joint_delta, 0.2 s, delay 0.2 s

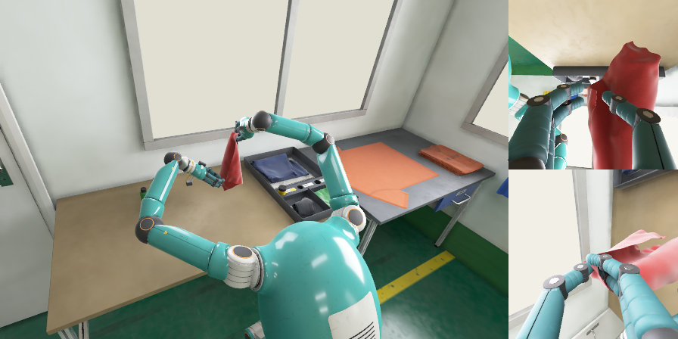R joints 157 45 -74 83 73 -92 -111, 616 3 1189, 81 2 -58, -58 0 -81, 0, tips 0 -4 146, 12 -2 144, -12 6 148. L joints 109 72 -50 85 -43 78 35, 558 111 999, -9 -81 -58, 99 -11 0, 26, tips 0 22 146, 12 -22 147, -12 -21 146. Torso joints 305. Base. Camera -362 509 1727, 70 -45 -55, -49 -87 8

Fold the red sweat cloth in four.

Rt500526484i500486492m500478488 L525440494443501551464500t500500500i500500500m500500501 B500500500
